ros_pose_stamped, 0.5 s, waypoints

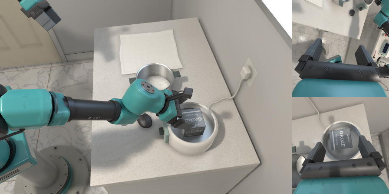R 728 -514 162, 69 -32 -64, -42 -91 0, 94. L 478 -36 337, 32 -52 -79, -32 -85 43, 94. Camera 435 -798 806, 27 52 -81, 86 -51 -4
right_pose: {position: {x: 0.7281, y: -0.5141, z: 0.1624}, orientation: {x: 0.886, y: -0.192, z: 0.412, w: 0.092}}
right_gripper: {position: 0.0940}
left_pose: {position: {x: 0.4783, y: -0.0356, z: 0.3369}, orientation: {x: 0.939, y: -0.114, z: 0.203, w: 0.253}}
left_gripper: {position: 0.0940}

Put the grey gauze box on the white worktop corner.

right_pose: {position: {x: 0.7642, y: -0.5259, z: 0.0911}, orientation: {x: 0.885, y: -0.191, z: 0.415, w: 0.093}}
left_pose: {position: {x: 0.4784, y: -0.0357, z: 0.3369}, orientation: {x: 0.939, y: -0.114, z: 0.203, w: 0.253}}
